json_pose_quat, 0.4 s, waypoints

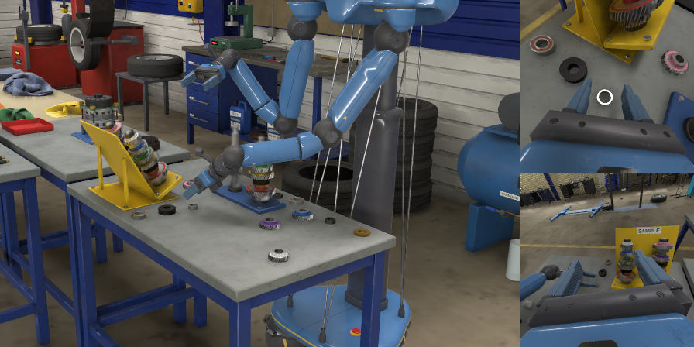R 460 -357 393, 91 28 -31, 30 -95 0, 94. L 590 -178 61, 27 -69 -67, -93 -37 1, 55. Base. Camera 1770 1695 815, -59 -75 -30, -79 62 1
{"right": {"position": [0.460, -0.357, 0.393], "rotation": [0.088, -0.801, -0.122, -0.580], "gripper": 0.094}, "left": {"position": [0.590, -0.178, 0.061], "rotation": [0.230, 0.758, -0.511, 0.335], "gripper": 0.055}, "base": [0.000, 0.000, 0.000]}

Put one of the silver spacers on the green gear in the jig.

{"right": {"position": [0.459, -0.357, 0.393]}, "left": {"position": [0.590, -0.181, 0.021], "rotation": [0.228, 0.760, -0.507, 0.338]}}
